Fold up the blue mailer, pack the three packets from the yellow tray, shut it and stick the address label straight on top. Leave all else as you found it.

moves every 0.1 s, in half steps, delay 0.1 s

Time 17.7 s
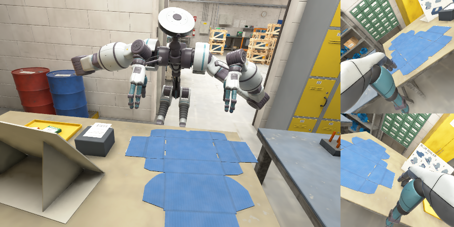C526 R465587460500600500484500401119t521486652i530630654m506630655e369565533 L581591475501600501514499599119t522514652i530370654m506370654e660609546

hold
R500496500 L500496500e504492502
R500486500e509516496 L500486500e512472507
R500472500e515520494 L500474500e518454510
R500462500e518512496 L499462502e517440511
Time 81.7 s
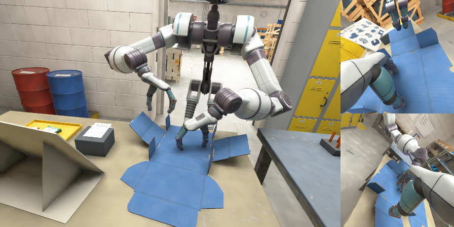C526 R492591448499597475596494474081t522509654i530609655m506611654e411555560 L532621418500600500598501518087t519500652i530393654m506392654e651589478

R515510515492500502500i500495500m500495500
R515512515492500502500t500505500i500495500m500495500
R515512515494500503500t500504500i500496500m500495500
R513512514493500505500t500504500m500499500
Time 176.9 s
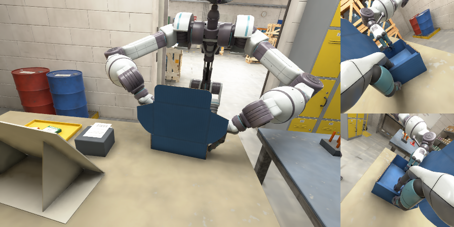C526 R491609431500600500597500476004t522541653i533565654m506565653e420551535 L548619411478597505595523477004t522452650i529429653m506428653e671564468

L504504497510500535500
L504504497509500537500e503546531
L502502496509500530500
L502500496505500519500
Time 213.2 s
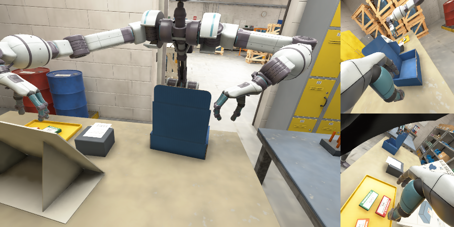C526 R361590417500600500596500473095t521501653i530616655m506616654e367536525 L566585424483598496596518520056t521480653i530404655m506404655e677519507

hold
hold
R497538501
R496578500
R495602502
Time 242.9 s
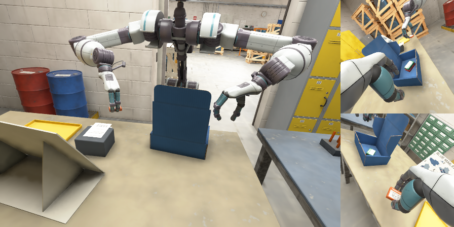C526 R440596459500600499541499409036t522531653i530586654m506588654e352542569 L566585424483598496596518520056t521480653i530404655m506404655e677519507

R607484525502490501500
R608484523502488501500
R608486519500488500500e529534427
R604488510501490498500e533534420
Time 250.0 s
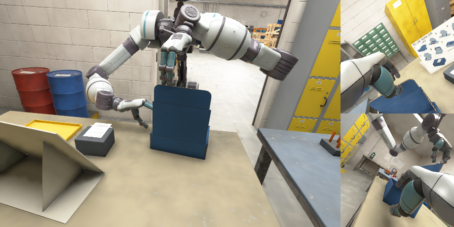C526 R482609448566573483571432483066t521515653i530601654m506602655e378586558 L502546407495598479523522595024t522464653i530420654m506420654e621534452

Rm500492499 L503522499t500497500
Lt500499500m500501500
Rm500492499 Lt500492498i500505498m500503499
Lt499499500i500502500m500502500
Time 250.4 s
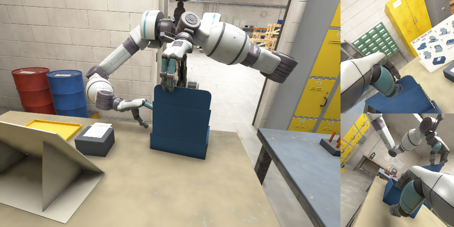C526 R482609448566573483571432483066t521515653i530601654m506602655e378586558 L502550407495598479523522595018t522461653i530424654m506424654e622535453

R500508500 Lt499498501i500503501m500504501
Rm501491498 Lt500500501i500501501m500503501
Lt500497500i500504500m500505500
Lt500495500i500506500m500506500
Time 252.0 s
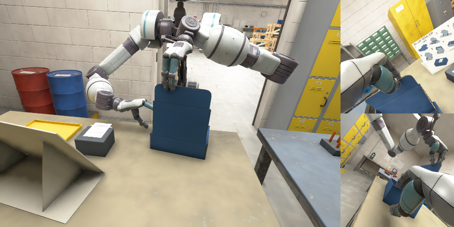C526 R482609448566573483571432483065t521515653i530601654m506602655e379586558 L504550411492594466522535591000t522452653i532435654m506434654e626539456

Rm501490499 L505526519460500510500
L502534513462500511500
L501542510463500509500
Rm501489498 L502552505463500509500
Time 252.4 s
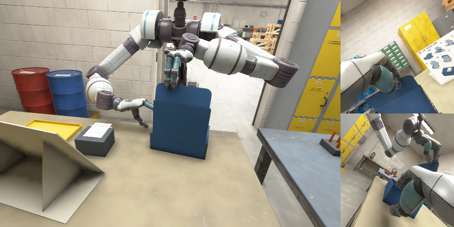C526 R482609448566573483571432483065t521515653i530601654m505601655e379586558 L504552415486580441518560578000t522450652i532434655m506433655e631546462

L501558503463500509500e518552533
L501558503463500509500e516550534
L501558503463500509500e509550533
L499554502468500508500
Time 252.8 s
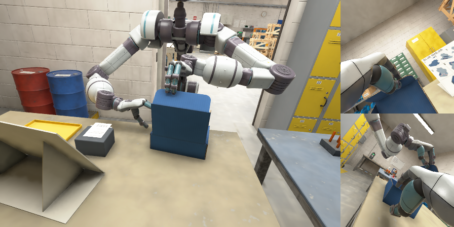C526 R482609448566573483571432483065t521515653i530601654m506601655e379586558 L505559416481560422514580558000t522452653i532435654m506434654e634556469

L500530500493500501500
L501498503519500495500
L501478503534500492500t503468485
L502476505538500489500t502476490i498514494m500508497e496458475
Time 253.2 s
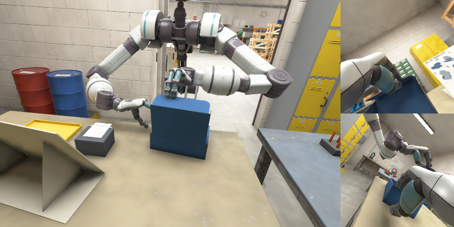C526 R482609448566573483571432483065t521515653i530601654m506601655e379586558 L505562417481558421513581557000t522452653i532435654m506434654e634556469

Rm501490498 L499482506535502490500t501492497i499505498m500503499e492458473
L499486506530502491500t500501500i500499500m500499500
L499490506527500492500
L497486505527500492500
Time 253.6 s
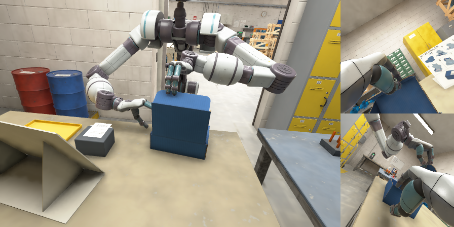C526 R482609448566573483571432483065t521515653i530601654m506601654e378587558 L505559419484575436518566573001t522456654i532435654m506434654e633549464

L497486505524500493500i500499500m500499500
L497486505524500493500t500500499i500498500m500498500
L497488505524500493500t500504499i500493500m500493500
L498488504523500495500t500501499i499496500m500495500e486474483
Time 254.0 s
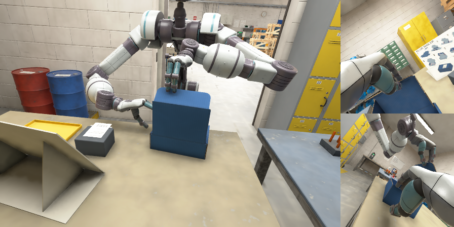C526 R482609448566573483571432483065t521515653i530601654m506601654e378587558 L505556421488586450520551584004t522456653i532432654m506432654e630545460

L499488502521500495500t500503500i499494500m500494500
L501490503519500495500t500502500
Rm500490499 L501492503520500493500t499506500i499494500m500494500
L499490502522500494500t499503501i499497501m500498501
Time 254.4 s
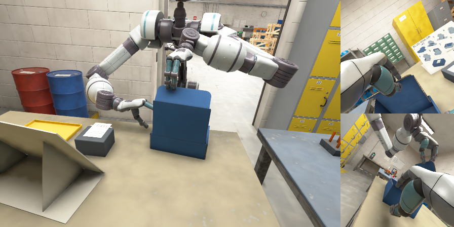C526 R482609448566573483571432483065t521515653i530601654m506601654e378587558 L505555422491593464522537590014t522459653i531425654m506425654e627541458

L499490502521500495500t500505501i499495501m500495501
L499488497519500495500i500497500m500498500
Rm500490498 L498482487519500495500t500505500i500495500m500495500
L496476470516500495500t500501500i500500499m499500500e484474484
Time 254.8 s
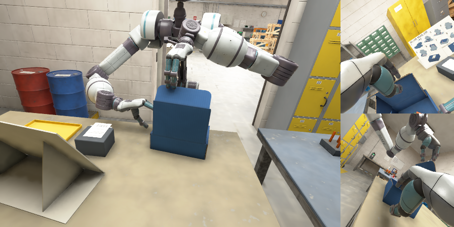C526 R482609448566573483571432483065t521515653i530601654m506601655e378587558 L505552423495597477523523594024t522465654i530420655m506420654e624538455

L490470456515500497500t500503500i500498500m500497500
L488470443515500497500t500501500m500499500
Rm500490499 L484484430516500495500t500504500i500495500m500495500
L483504424516500495500t500507500i500493500m500493500
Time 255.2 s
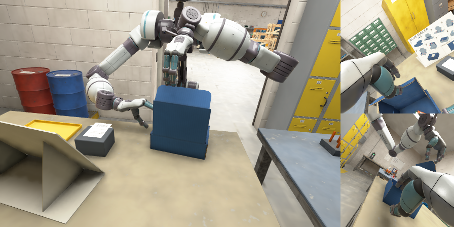C526 R482609448566573483571432483065t521515653i530601654m506601654e378587558 L504547414497599489523512597029t521467654i530418655m506418655e619534451

L486510447t500510500i500491500m500491500
Lt500507500i500493500m500493500
hold
hold
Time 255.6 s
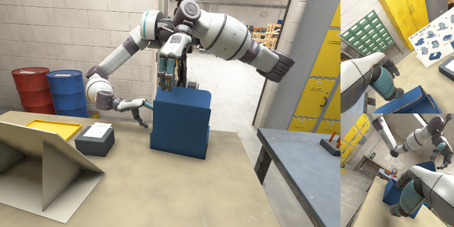C526 R482609448566573483571432483065t521515653i530601654m506601655e378587558 L502548405499600495524505597048t521476654i530408654m506408655e616534450

L500502500500500500500
hold
L500510504t500501500i500499500m500499500
L504522518e512504507
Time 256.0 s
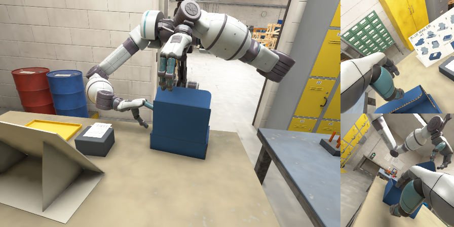C526 R482609448566573483571432483065t521515653i530601654m506601655e378587558 L502548406499600495524505597049t521477654i530408654m506407655e616534450

Rm500490498 L509532533t500502500i500498500m500498500
L512532541
L512530545503500499500t500503500i500498500m500498500
L512530548t500504500i500498500m500498500
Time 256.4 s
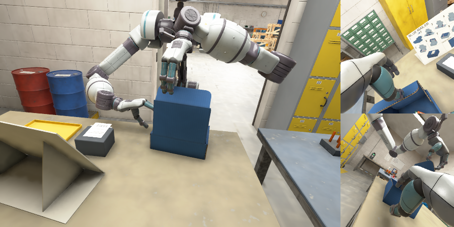C526 R482609448566573483571432483065t521515653i530601654m505601654e379587558 L504554413499600495524505597052t521478653i530406654m506405655e620537452

L512532545505500498500i500498500m500498500
Rm501490498 L511538543505500498500t501506500i500497500m500497500
L511542538506500497500e515512510
L508546534506500497500t501507500i500496500m500496500e515512510
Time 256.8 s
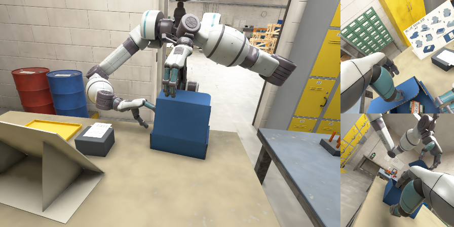C526 R482609448566573483571432483065t521515653i530601654m506601654e379587558 L506560422499600498524503597059t521481653i530403654m506402655e623540455

L507550529507500499500i500498500m500498499
L505556521507500499500t500507499i500496500m500496500
L503558511505500498500t500504499m500498500
L499560502508500498500t500505499i500495500m500495500
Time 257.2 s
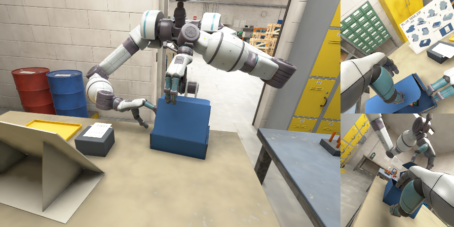C526 R482609448566573483571432483065t521515653i530601654m506601654e379586558 L508570428500600503524497597070t521489653i530399654m506398654e626545458

Rm500490499 L497562496511500497500t500502500m500497500
L497566494514500496500t500501501i500497500m500497500e497518505
L498566495516500495500t501499501
L499562493519500495500t501496501
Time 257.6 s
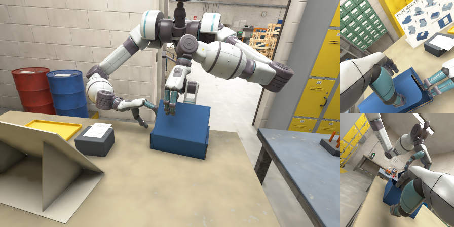C526 R482609448566573483571432483065t521515653i530601654m506601655e378586558 L508583429503599511524488596082t521497653i530395654m506395654e625549459

L498548495516500495500t501492501
Lt501490501
L499508497502500501500t501488501
Lt501488501
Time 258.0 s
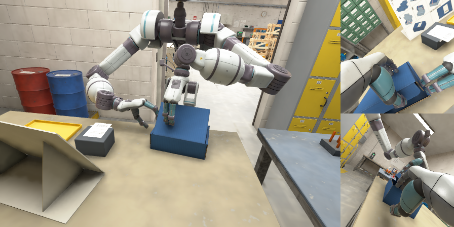C526 R482609448566573483571432483065t521515653i530601654m506601655e378586558 L508590429505598521523479595083t521497653i530394654m506394654e624551459

Lt501487500
Rm501490498 L498504495t501492500i499504500m500502500
Lt501489500i499508500m500505500
Lt501487501i500510500
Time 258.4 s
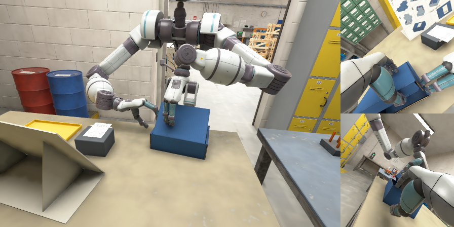C526 R482609448566573483571432483065t521515653i530601654m506601655e379586558 L508590429505598521523479595077t521493653i530396654m506394654e624551459

R497500501503500504500 Lt501492501i500504500m500503500
R490480506503502506500 Lt501496500i501500500m500501500
R484462507506506510500t500501500i500499500m500495499 L500508500496500500500t500498500i500498500
R479458505508512514500m500506501 L502516508485500503500t500499500
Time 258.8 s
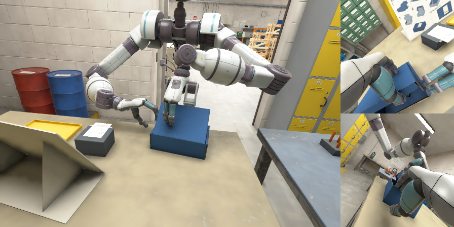C526 R481607449564575483573434481061t521515653i530601654m506592653e375583558 L508590429505598520523479595074t521492653i530400655m506396655e624551459

R478468502511516517500t500502500i500498500e452436503 L505524516476500507500t500499500i500498500m501500500
R475478500511520522500 L506528517470498509500t500499500i500498500m500499500
R476484498513522526500t500502500i500498500m500500501 L505530516470500509500
R474488497515524527500t500503500i500498500 L504532514471500507500t500495500i499500500m500501500
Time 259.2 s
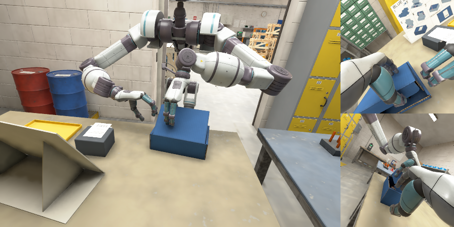C526 R475601449551584482578446468061t521517653i530599655m506599654e366569558 L508594431501600503523497597080t521495653i530397655m506394654e629555464

R473486494513526526500t500501500i500499500m499500500 L502530513477500505500t500496500i500501500m500501500
R471488495514526524500t500501500m499500500 L499526511492500502500t500499500e507510508
R469488494515528522500t500507500i500495500m500497500 L497520510508500498500t500501500i501500500m500500501
R466488495518528521500t500502500i500498500m500498500 L496518507518500496500i500499500m501500500
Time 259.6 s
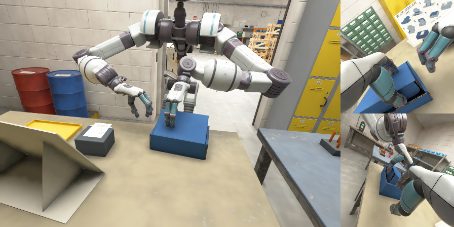C526 R469599448531594484578465449059t521519653i530597655m505598654e360557556 L509598433498599490523511597083t521497653i530396655m505393654e631557466

R464488494517530519500m500499500 L496516503523500495500m501501500
R464488494516532516500t500506499i500495499m500497499 L497516501526502494500t500498500m501501500
R463488493514534512500t500501500i500497500m500497500 L497512501523502495500t500501500i500497500m501498500
R460486494510536510500t500501500i500499500m500499500 L498506499515500497500t500503500i501491500m500494500
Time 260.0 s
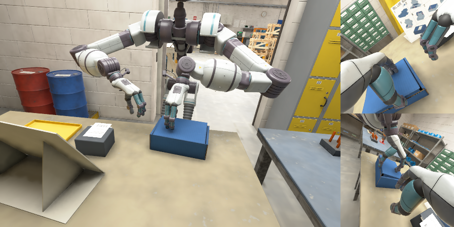C526 R461597447516598490568482429049t521524653i530592654m506595654e358552555 L508601434501600504524496597085t521498653i529394654m506391654e629557465

R457484495505536507500t500507500i500496500m500497500 L501490498507502499500t500501500i501492500m500495500
R455486498503536504500t500501500i500498500m500498500 L503458495503506499500i501490500m500494501
R455488498499538502500t500499500i500500501m500499500 L508436490500512500500t500497501i500497500m500499501e510462490
R457488499494536499500t500505500i500496500m500497500 L513440484500518500500t500497500i500501500m500501500e524456497
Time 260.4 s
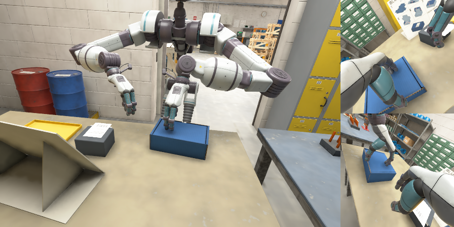C526 R451594446510599490548487413043t521527653i530590654m506592654e357551559 L509595434502600508526491596095t521500653i530385655m506385655e629553463

R459490500488536498500t500501500i500498500m500498500 L519464478499526502500t500495500i500504500m500503500e538462510
R459488500483534498500i500498499m500499500 L524484472499534502500t500497500i500502500m500501500
R462492502480534498500t500505499i500494499m500497500 L527498472499538502500t500489501i499507501m500504500
R463490500478532499500t500501500i500499500m500498500e498512545 L527500467498540504500t500497500i500503500m500502500
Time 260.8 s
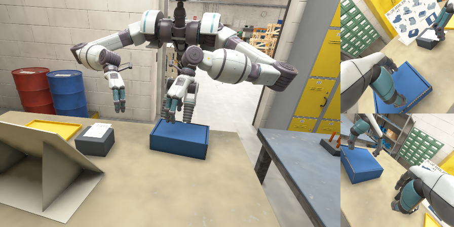C526 R443591445508597479524478405041t521528653i530588654m506590654e355552568 L513589430503600507545492589088t521495653i530388655m506387655e638546466

R465492501477530501500t500502501i500499501m500496501e500514541 L527502467498540504500t500497500i500504500m500505500
R465492501474530502500t500503500i500499500m500499500e504520539 L529502468498540504500t500502500i500498500m500501500
R468494500473530503500t500499500i501500500 L529502468500540504500t500491500i500504500m500504500
R470498501473528503500t500501500i500499500m500497500 L527502467500540504500t500501500i500500499m500501500
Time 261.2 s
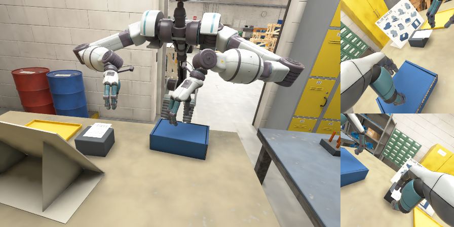C526 R435588444502592462503462408034t521532653i530585654m506587654e356556576 L518589423504600505569494572080t521491653i530391655m506391655e646542471

R477496501477524504500t500506499i500496499m500497499 L527502467499540502500t500498500i500503500m500504500
R487500499487514502500t500499500i499500500m500499500 L526504469499540502500t500499500i500504500m500505500
Rt500500501i500499500m500499500 L529504468499538502500t500491499i500506500m500503499
Rt500497501i500501501 L529504468498538504500t500501500i500501500m500501500
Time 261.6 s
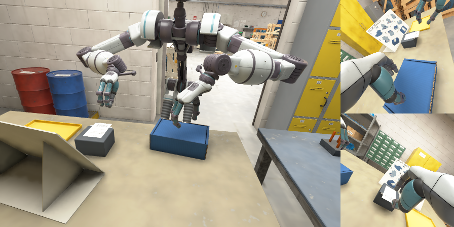C526 R430587444495587450491450414030t521533653i530583654m506585654e357560580 L524590417503600503587496550071t521487653i530396655m506396655e649539474

L527502467499540502500t500500499i500501500m500503500
L526502469499540502500t500498500i500504500m500505500
L526502469499540502500m500505500e491494491
L526504469499540502500t500495500i500505500m500505500
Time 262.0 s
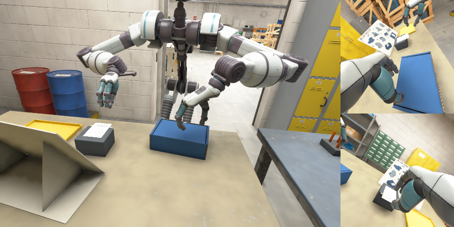C526 R430587444495587450491450414032t521532653i530584655m506584654e357560579 L530590411502600501597498523064t521484653i530400655m506400654e649539473

L527502467499540502500t500496500i500505500m500505500
L529504468499540502500t500496500
L529504468499538502500t500493500i500505500
L525502471500538500500t500501500i500501500
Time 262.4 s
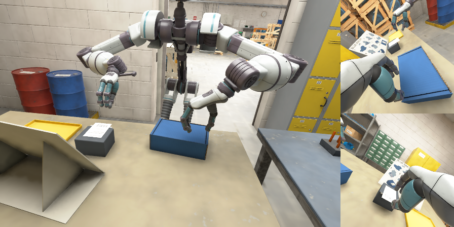C526 R430587444495587450491450414032t521532653i530584655m506584654e357560579 L536590404500600500600500495054t522479653i530405655m506405654e645540470

L521500475500532500500t500499500i500502500m500502500
L510500485500518500500t500495500i500505500
Lt500500501i500501500m499500500
L502500501t500499500i500501500m500501500
